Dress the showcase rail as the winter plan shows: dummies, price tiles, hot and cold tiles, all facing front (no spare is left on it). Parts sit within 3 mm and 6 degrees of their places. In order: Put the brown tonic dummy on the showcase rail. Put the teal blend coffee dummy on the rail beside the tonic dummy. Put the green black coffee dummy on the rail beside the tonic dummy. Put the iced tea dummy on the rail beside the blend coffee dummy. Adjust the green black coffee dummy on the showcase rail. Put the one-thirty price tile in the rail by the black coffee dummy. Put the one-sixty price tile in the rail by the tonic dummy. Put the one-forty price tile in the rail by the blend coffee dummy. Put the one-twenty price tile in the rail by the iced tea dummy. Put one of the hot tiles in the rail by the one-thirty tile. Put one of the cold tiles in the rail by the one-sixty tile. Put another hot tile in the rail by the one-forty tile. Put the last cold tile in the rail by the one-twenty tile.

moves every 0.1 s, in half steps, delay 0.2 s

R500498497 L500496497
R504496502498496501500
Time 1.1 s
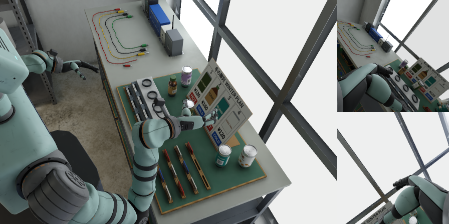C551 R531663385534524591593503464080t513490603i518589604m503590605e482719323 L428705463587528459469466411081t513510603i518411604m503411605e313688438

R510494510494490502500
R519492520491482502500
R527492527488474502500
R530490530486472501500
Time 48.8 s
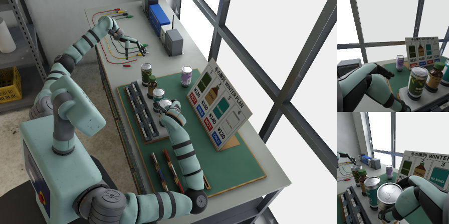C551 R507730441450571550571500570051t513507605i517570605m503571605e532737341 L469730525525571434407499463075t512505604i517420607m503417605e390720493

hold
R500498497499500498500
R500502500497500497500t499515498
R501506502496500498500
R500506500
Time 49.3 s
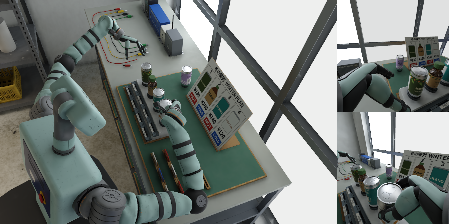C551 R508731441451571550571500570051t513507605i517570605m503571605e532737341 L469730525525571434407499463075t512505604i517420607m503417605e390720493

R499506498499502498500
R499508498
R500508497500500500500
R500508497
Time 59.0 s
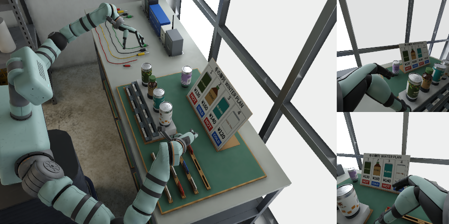C551 R518725403480571568596500528080t513492604i518586605m503586606e463731315 L466718530515571431402500479074t513505605i518420607m504416606e372717537

B494517490
R502500493500500500500 B497507496
hold
hold
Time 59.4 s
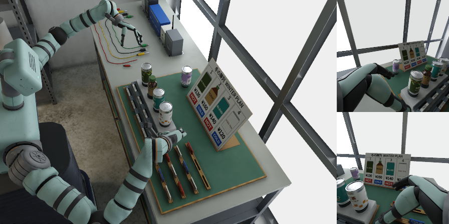C551 R511725405483571569597500524080t513492604i518586605m503586606e455731318 L464718533512571430401500484074t513505605i518420607m504416606e371717543

hold
hold
R494506484499504496500t500504500i500498500m500498500 L491518489500502500500
R496518464497510490500t500509500i500492500m500492500 L487542475500504500500
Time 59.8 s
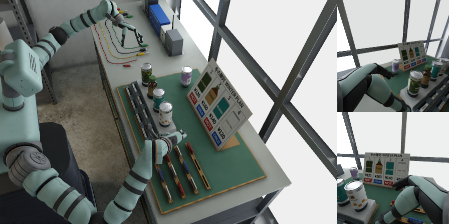C551 R512725403483571569597500524080t513492604i518586605m503586606e455731318 L465718532511571431401500484074t513505605i518420607m504416606e371717543

R497526446496516485500t500513500i500488500m500489500 L484560462500504500500
R498534434496520483500t500512500i500489500m500489500 L483574457500506500500
R498538429495522481500t499512500i500489500m500488500 L481578456499506498500
R498542426492522481500t499513500i500489500m500488500e443534459 L482572460499506498500
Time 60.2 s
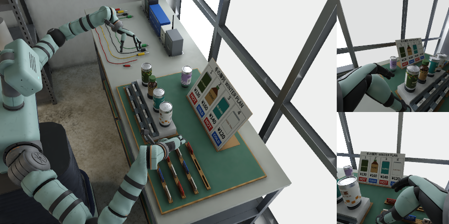C551 R512730395496573568599492515060t513503605i518576606m503577606e446734308 L462729527510571430401500486074t513505605i518420607m504416606e365724544

R496542426492522481500t500505500i500490500m500489500e444540466 L484556469500506500500
R495540429492524481500t500503500i500495500m500494500 L489538478
R499538436492522484500t500503500i500497500m500497500 L493518488
R498532444491518486500
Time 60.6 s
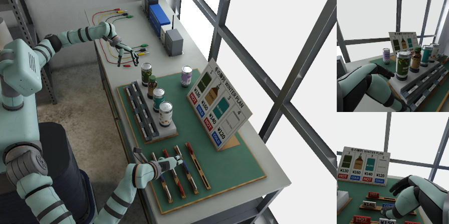C551 R512738381515575564598480501037t512515605i518564606m503564606e436739301 L459742520507571430401501490074t513505605i518420607m504416606e361730543

R498524457494514489500i500497499m500498499 L497498500
R499516470495510494500t501507499i500494499m500497499
R499508486497506497500t500501500i499500500m500499500
Ri500502500m500501500
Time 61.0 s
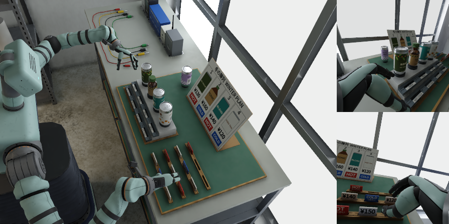C551 R512746368532576557594469489031t512517605i518561605m504561605e426746297 L458745518507571430400500490074t513505605i518420607m504416606e360731543

R497496500
Ri500501500m500501500
hold
hold
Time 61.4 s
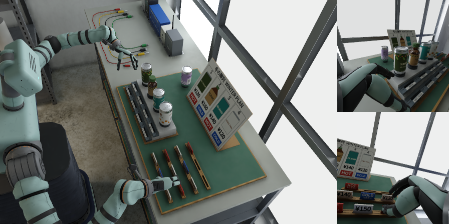C551 R512747366534576555594467487030t513518605i518561605m504561605e425748297 L458745518507571430400500490074t513505605i518420607m504416606e360731543

L498498501
R498496501
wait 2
R497498500
hold
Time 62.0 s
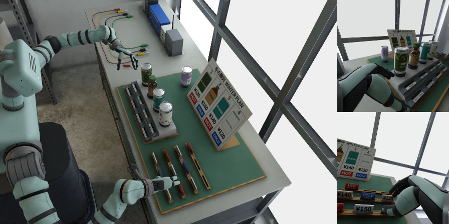C551 R512747367534576555594467487030t513518605i518561605m503561605e425748297 L458745518507571430400500490074t513505605i518420607m504416606e360731543

Rt500506500
Rt501509500
Rt501509499
Rt501510499
Rt501510498
Rt501509498
